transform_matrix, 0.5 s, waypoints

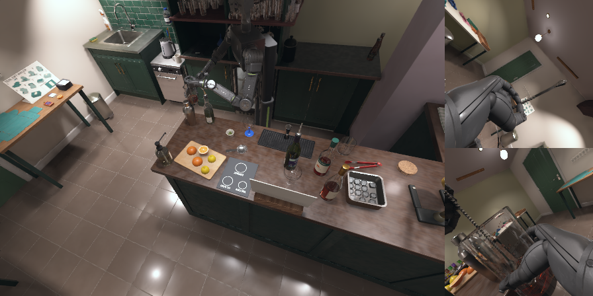R 522 -16 110, 10 98 -18, 100 -9 3, 81, tips 12 -9 103, 17 91 103, 2 90 106, -12 89 103, -23 88 85. L 525 2 280, 43 -87 23, -90 -44 4, 0, tips 15 -34 90, 16 -46 91, 5 -38 54, -9 -36 47, -18 -35 43. Base. Camera 537 1416 1141, -8 -61 -79, -96 26 -10
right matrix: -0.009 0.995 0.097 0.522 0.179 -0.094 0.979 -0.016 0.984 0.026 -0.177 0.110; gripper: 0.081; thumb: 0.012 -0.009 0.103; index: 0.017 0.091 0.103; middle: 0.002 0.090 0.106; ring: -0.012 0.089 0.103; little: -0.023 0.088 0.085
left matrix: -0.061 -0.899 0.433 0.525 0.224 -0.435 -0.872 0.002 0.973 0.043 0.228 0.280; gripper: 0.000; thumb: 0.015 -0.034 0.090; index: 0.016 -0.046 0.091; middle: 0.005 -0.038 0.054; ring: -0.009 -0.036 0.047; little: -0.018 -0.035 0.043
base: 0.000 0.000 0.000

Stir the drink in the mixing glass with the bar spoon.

right matrix: -0.010 0.995 0.097 0.521 0.179 -0.093 0.979 -0.017 0.984 0.027 -0.177 0.111; gripper: 0.072; thumb: 0.013 0.027 0.103; index: 0.017 0.064 0.107; middle: 0.004 0.071 0.107; ring: -0.010 0.076 0.105
left matrix: -0.061 -0.898 0.435 0.537 0.223 -0.437 -0.871 -0.042 0.973 0.043 0.227 0.281; gripper: 0.001; thumb: 0.017 -0.039 0.088; index: 0.016 -0.041 0.088; middle: 0.005 -0.037 0.053
